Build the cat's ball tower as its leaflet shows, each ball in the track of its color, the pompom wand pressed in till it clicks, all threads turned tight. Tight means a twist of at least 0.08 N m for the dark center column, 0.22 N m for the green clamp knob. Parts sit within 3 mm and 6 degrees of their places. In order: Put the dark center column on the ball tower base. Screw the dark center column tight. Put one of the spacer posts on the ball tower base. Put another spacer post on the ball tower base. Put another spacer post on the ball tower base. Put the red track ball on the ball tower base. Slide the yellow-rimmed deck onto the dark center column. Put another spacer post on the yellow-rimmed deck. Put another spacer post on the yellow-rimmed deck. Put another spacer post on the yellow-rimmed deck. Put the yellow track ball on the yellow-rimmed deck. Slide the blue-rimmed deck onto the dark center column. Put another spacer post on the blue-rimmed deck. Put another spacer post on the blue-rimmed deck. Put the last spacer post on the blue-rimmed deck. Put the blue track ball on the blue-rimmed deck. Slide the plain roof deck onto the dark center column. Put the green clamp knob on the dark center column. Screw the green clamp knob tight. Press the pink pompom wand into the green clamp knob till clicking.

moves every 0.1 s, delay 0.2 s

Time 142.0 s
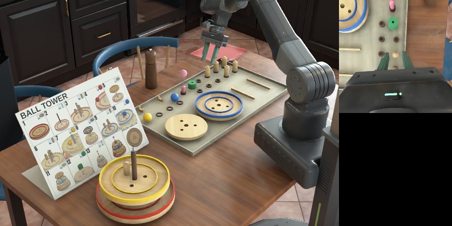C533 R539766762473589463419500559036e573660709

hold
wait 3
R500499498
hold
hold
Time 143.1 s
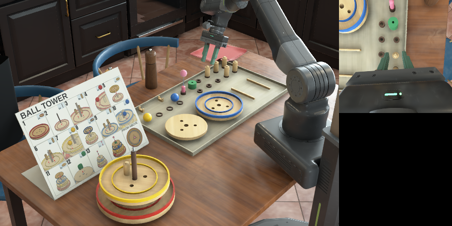C533 R538767762473589463420500560036e573660709

R500519498
R501515499
R501510500
R500504500
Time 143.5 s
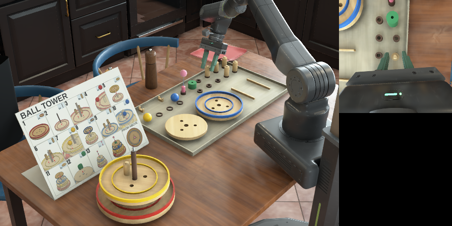C533 R538776761473589463420501560036e572665711

R500501499
hold
R500499499500500500464
hold
hold
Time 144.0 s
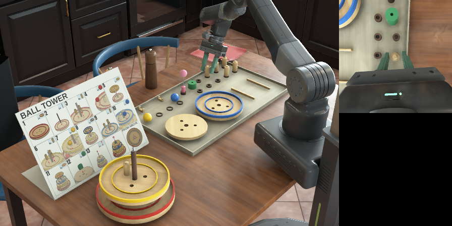C533 R538778762473589463420500560036e571667712

R501500499
hold
hold
R500494499
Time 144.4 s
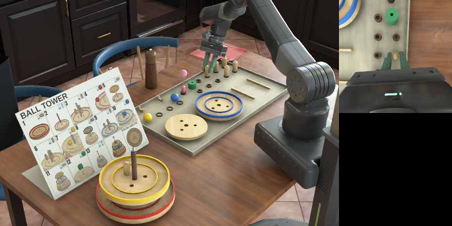C533 R538777762473589463420500560021e571667712

R500484499
R498477491
R493477476
R488482462
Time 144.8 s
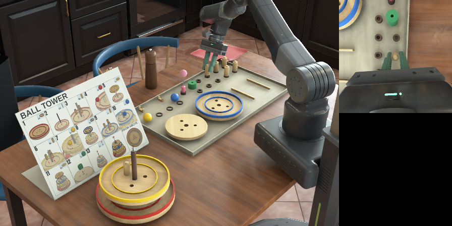C533 R538775761473589463420500560020e572665711

R485488454500501500500
R484492449
R484493448
R484493448
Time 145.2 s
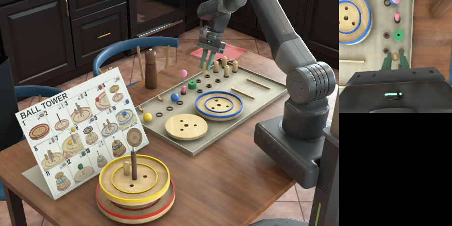C533 R534767747473589464420500560020e570652702

R484493448
R484493448
R484493449
R484493449
